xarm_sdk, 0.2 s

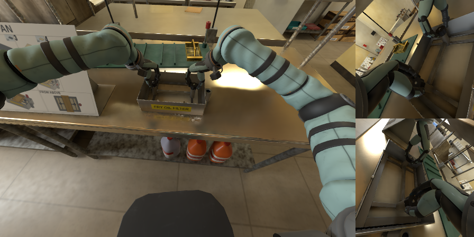R 564 -103 959, 0 -1 -100, 67 74 -1, 22, tips 13 21 104, 21 56 105, 6 56 105. L 588 65 961, 0 1 -100, -81 58 1, 21, tips 13 -22 105, 21 -55 106, 6 -56 106. Base. Camera 181 -6 1286, 56 -5 -83, -6 -100 1
right.set_servo_cartesian([563.8, -102.9, 959.5, -179.2, 0.4, 138.1])
right.set_gripper_position(236)
right.move_thumb(12.5, 20.8, 103.9)
right.move_index(20.6, 55.8, 105.1)
right.move_middle(5.5, 55.8, 104.9)
left.set_servo_cartesian([588.1, 65.4, 960.5, 179.5, 0.3, -125.8])
left.set_gripper_position(225)
left.move_thumb(13.4, -21.6, 104.6)
left.move_index(20.7, -55.1, 105.8)
left.move_middle(5.7, -56.1, 105.5)
base.move(0.0, 0.0, 0.0)

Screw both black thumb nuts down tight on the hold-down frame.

right.set_servo_cartesian([563.8, -101.8, 960.0, -179.9, 0.2, 112.6])
right.set_gripper_position(79)
right.move_thumb(14.4, 34.4, 100.3)
right.move_index(19.2, 48.1, 103.0)
right.move_middle(5.2, 49.5, 102.5)
left.set_servo_cartesian([589.1, 65.9, 960.5, 180.0, 0.2, -151.8])
left.set_gripper_position(72)
left.move_thumb(13.9, -36.1, 100.7)
left.move_index(19.2, -46.5, 103.7)
left.move_middle(5.4, -47.6, 102.6)
base.move(-0.2, 0.2, 0.0)
